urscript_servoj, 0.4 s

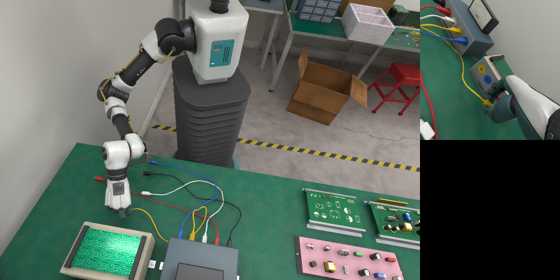R joints -8 48 109 26 -54 19, 446 -452 80, 9 -16 -98, 100 -1 9, 8, tips 15 35 123, 24 59 125, 6 59 125, -10 43 56, -22 42 51. Torso joints 333. Base. Camera 791 -306 870, -57 24 -78, 29 95 8
servoj([-0.1392, 0.8459, 1.9097, 0.4499, -0.9508, 0.3259])
rq_move(233)
set_thumb([0.015, 0.035, 0.123])
set_index([0.024, 0.059, 0.125])
set_middle([0.006, 0.059, 0.125])
set_ring([-0.010, 0.043, 0.056])
set_little([-0.022, 0.042, 0.051])
set_torso([0.333])
set_base([0.000, 0.000, 0.0000])

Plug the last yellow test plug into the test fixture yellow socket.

servoj([-0.1082, 0.9460, 1.8811, 0.8383, -0.8321, -0.0828])
rq_move(255)
set_thumb([0.018, 0.060, 0.113])
set_index([0.022, 0.048, 0.121])
set_middle([0.005, 0.046, 0.119])
set_little([-0.021, 0.041, 0.051])
